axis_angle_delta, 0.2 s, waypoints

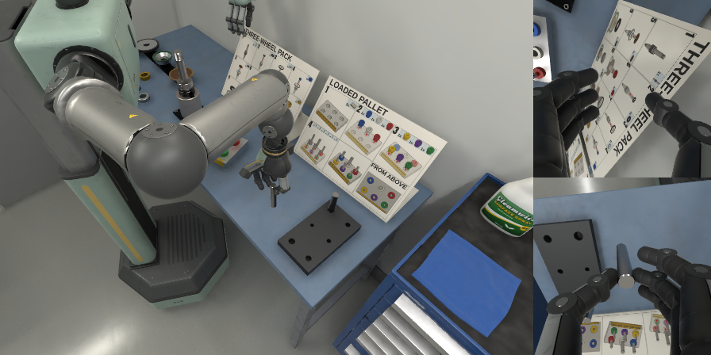R 449 -320 991, 0 0 -100, -46 89 0, 12, tips 0 -12 145, 23 25 146, 0 17 145, -23 25 146. L 475 310 1126, -1 -1 -100, 63 78 -1, 50, tips 0 34 145, 23 -33 146, 0 -33 146, -23 -33 147. Base. Camera 328 -810 1667, 13 61 -78, 98 -20 0

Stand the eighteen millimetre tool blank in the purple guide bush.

right position: -2.1 5.1 0.9; rotation: 0.02 0.11 0.99 5.0; gripper: 0.0; thumb: 0.0 1.8 -0.9; index: 0.0 0.1 0.0; middle: 0.0 -2.1 -0.9; ring: 0.0 0.1 0.0
left position: 0.0 0.0 0.0; rotation: -1.00 0.03 0.01 0.1; gripper: 4.9; thumb: 0.0 0.0 0.0; index: 0.0 0.1 0.0; middle: 0.0 0.0 0.0; ring: 0.0 0.0 0.0
base: 0.0 0.0 0.0
